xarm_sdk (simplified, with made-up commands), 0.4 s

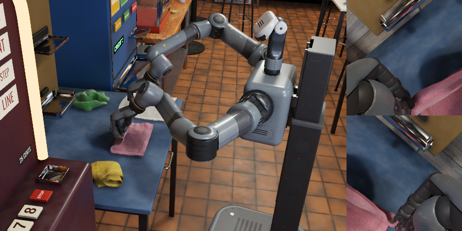R 597 61 860, 4 1 -100, 97 22 4, 0, tips 16 41 123, 24 51 125, 6 44 123, -13 48 121. L 551 282 857, 3 1 -100, -97 -24 -4, 0, tips 14 -45 123, 24 -49 124, 6 -53 127, -13 -47 121. Base. Camera -99 1521 1705, 29 -83 -48, -94 -35 3
right.set_servo_cartesian([597.2, 61.2, 860.3, 177.6, 0.2, 102.7])
right.set_gripper_position(0)
right.move_thumb(15.7, 40.7, 123.3)
right.move_index(23.8, 50.7, 125.0)
right.move_middle(5.6, 44.2, 123.2)
right.move_ring(-12.6, 47.8, 121.1)
left.set_servo_cartesian([550.6, 282.4, 856.8, -178.0, 0.3, -76.1])
left.set_gripper_position(0)
left.move_thumb(13.9, -44.9, 123.0)
left.move_index(23.6, -48.9, 124.0)
left.move_middle(5.6, -52.9, 126.8)
left.move_ring(-12.6, -47.5, 120.5)
base.move(0.0, 0.0, 0.0)

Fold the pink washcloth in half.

right.set_servo_cartesian([563.5, 53.6, 833.6, 168.9, 0.3, 102.8])
right.set_gripper_position(4)
right.move_thumb(21.5, 73.0, 106.6)
right.move_index(21.8, 29.1, 114.1)
right.move_middle(5.6, 36.9, 118.6)
right.move_ring(-13.1, 47.9, 121.1)
left.set_servo_cartesian([516.9, 274.6, 828.3, -169.3, 0.4, -76.4])
left.move_thumb(21.2, -76.8, 106.3)
left.move_index(22.7, -32.3, 115.5)
left.move_middle(5.6, -37.9, 118.7)
left.move_ring(-12.2, -48.1, 121.4)
